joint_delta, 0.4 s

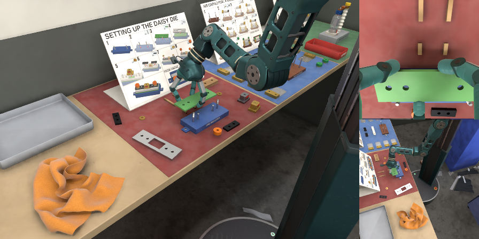R joints 51 6 92 39 -88 105, 356 -228 76, 1 0 -100, -89 -45 0, 67, tips 0 -39 151, 33 19 151, -42 24 152. Torso joints 828. Base. Camera 198 678 656, 17 -79 -59, -97 -23 3

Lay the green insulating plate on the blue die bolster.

R537433590504456488485t500506499i490494497m518490497 B500500500
